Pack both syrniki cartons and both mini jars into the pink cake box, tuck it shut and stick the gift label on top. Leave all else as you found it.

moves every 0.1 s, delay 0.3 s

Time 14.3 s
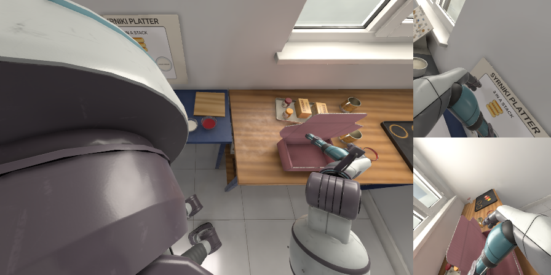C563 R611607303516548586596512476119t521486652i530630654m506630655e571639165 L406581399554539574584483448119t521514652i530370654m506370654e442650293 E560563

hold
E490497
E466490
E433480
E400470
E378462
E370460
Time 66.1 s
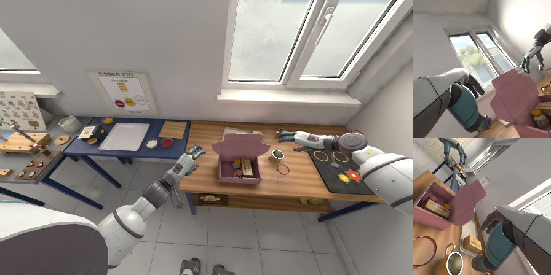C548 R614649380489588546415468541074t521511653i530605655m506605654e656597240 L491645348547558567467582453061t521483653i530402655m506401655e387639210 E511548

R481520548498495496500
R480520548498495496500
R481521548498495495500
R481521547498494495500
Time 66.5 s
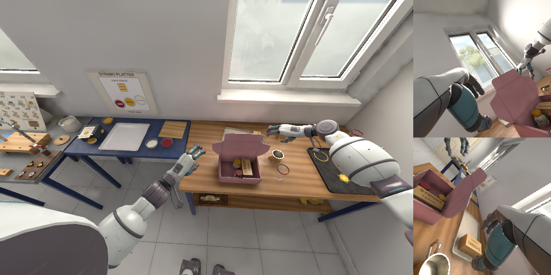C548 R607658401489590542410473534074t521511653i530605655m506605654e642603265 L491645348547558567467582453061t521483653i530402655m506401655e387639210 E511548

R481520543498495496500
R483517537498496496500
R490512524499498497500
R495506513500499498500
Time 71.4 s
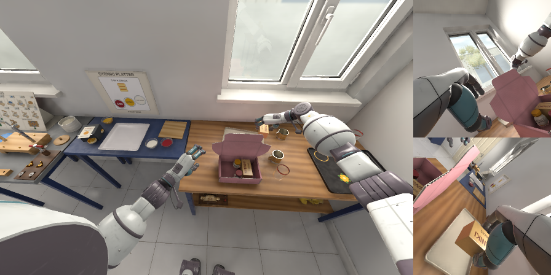C548 R596653415492593536404484522050t522518653i530588655m506589654e636597281 L491645347547558567467582453061t521483653i530402655m506401655e386639210 E511548

R509465457
R508469453499498501500
R506475449
R503481447499498502500
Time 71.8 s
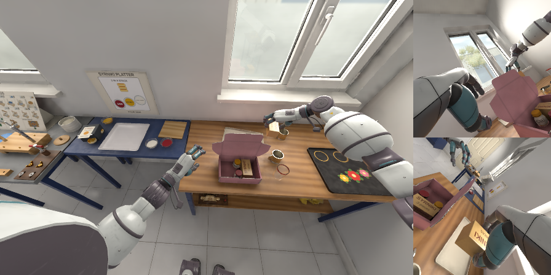C548 R601635399492593536403484520050t522518653i530588654m506589654e650590266 L491645347547557567467582453061t521483653i530402655m506401655e386639210 E511548

R499490445500497502500
R494499444
R487508447499498501500t500523496
R480515451499498501500
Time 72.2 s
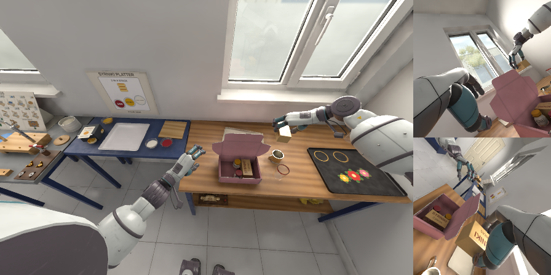C548 R602626377490593535403483518050t522518653i530588654m506589654e661583246 L491645347547557567467582453061t521483653i530402655m506401655e386639210 E511548

R472524459499497501500
R466529467
R460531476500497500500
R457531484500497500500
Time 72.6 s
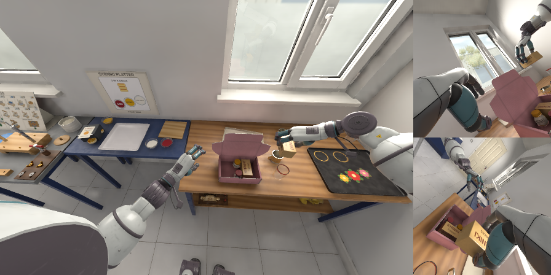C548 R596630355489593535403483515050t521518653i530588654m506589654e666578230 L491645347547557567467582453061t521483653i530402655m506401655e386639210 E511548

R454531491
R453529497500498501500
R452528503500497501500
R451528506500497500500
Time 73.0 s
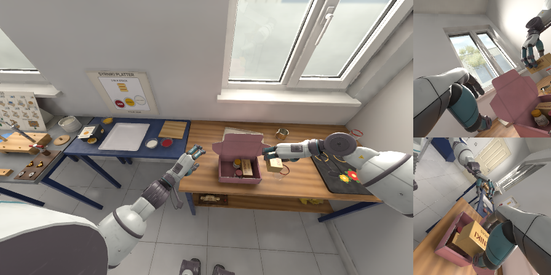C548 R579644346488593535402483512050t521518653i530588654m506590654e663585231 L491645347547558567467582453061t521483653i530402655m506401655e386639210 E511548

R450526510500497500500
R451523513500497500500
R455520514
R461516514500498500500
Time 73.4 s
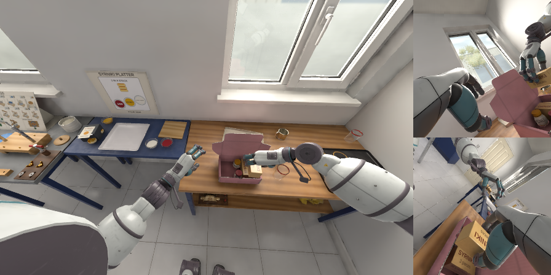C548 R558656347486593534402483508050t521518653i530588654m506590654e654600241 L491645347547558567467582453061t521483653i530402655m506401655e386639210 E511548

R473511510
R485506505
R494502501
hold
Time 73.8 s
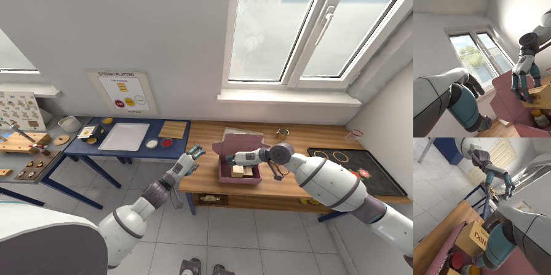C548 R540665353485593533402482505050t521518653i530588654m506590654e643610251 L491645347547558567467582453061t521483653i530402655m506401655e387639210 E511548

hold
hold
R499507511501500502500
R498516520501499504500
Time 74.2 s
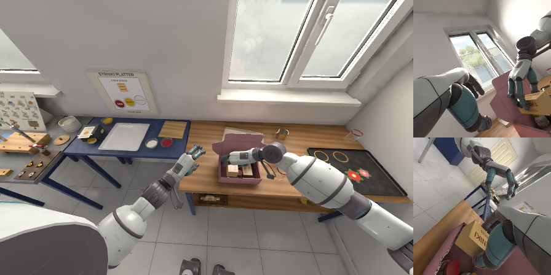C548 R537666354485593533402482505050t521518653i530588654m506590654e642611252 L491644347547558567467582453061t521483653i530402655m506401655e386639210 E511548

R499522520
R500523514500500502500
R501524507
R501525502
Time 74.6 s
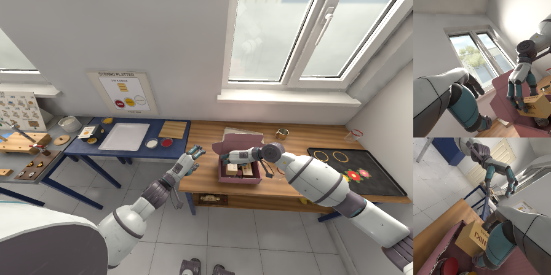C548 R536670359481592533402479504050t521518653i530588654m506590654e638615255 L491645347547558567467582453061t521483653i530402655m506401655e386639210 E511548

R501522500
R500519500
R500516501500500500500
R500515500
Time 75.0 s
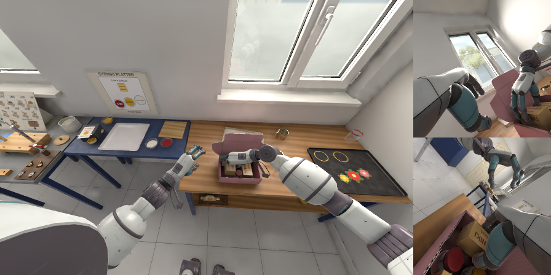C548 R537681362480592533403478504050t521518653i530588654m506590654e634619255 L491645347547558567467582453061t521483653i530402655m506401655e386639210 E511548

R500510499
Rt502523496
hold
R499501500
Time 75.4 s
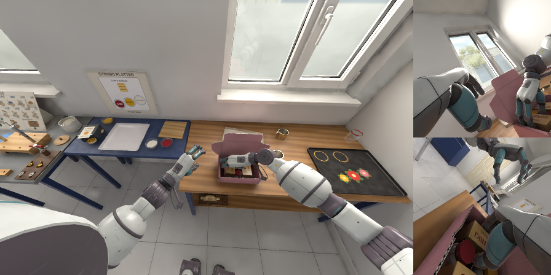C548 R537688362479592533403477504050t521518653i530588654m506589654e632621254 L491645347547558567467582453061t521483653i530402655m506401655e386639210 E511548

Rt501518498i499490498m501495499 L501501503t500498500i500502500m500502500
R500501500t500506500i500497500m500498500 L507507517t500495500i500505500m500505500
Rt500499500i500501500m500501500 L514513533500499500500
R501502500 L516514539m500502500
Rt500499500m500501500 L515511534t500490499i500506499m500503499
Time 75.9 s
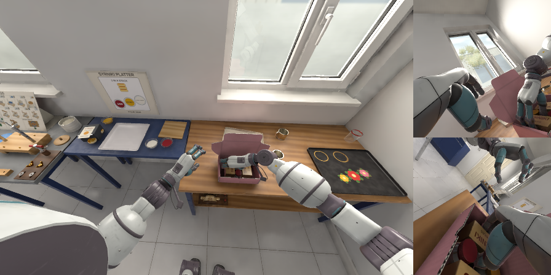C548 R537688362480592533403477504051t521517653i530588655m506589654e632621254 L492645349547558567467582453059t521482653i530403655m506402655e388640213 E511548

R502501500i500501500m500501500 L510506523t500501500i500501500m500501500
R501498500t500497500i500502500m500503500 L506503513t500501500i500499500
R502485500t500496500i500507500m500508500e508491502 L502500505
R501470499t500497500i500509500m500508500e513485503 L501500501t500501500
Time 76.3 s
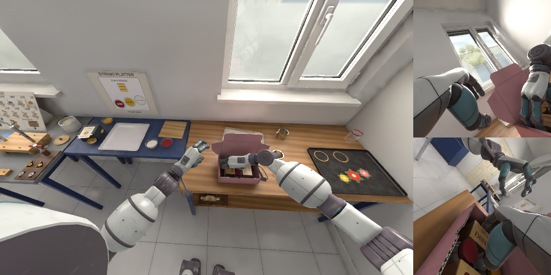C548 R537688362479592533403477504055t521515653i530590655m506591655e632621254 L498650363547557567468582453046t521474653i530409655m506407654e394646226 E511548

R501459496t500501500i500506500m500508500 L500499500
R501459491500500501500t501503500i500502500m500502500
R511464489501503504500t501504500m500499500
R522472488501507507500t500504500
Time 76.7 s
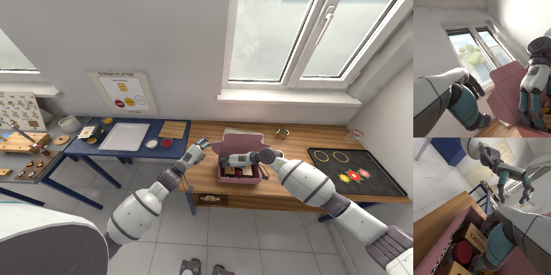C548 R538679362480592534403478504066t521512653i530598655m505599655e637616255 L499651366547557567468582453050t521477653i530407655m506407655e395646228 E511548

R534481488501510511500t500503500
R542486489502513514500
R545490488503514514500
R545490487503514514500
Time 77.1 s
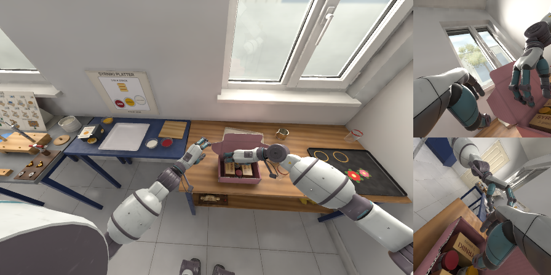C548 R544665357477590536405471510062t521516653i530599655m505599655e646610244 L499651366547558567468582452050t521477653i530407655m506407655e395646228 E511548

R544489488503514514500
R544490489503514514500
R544491491503514514500
R545491493503515514500e486516452
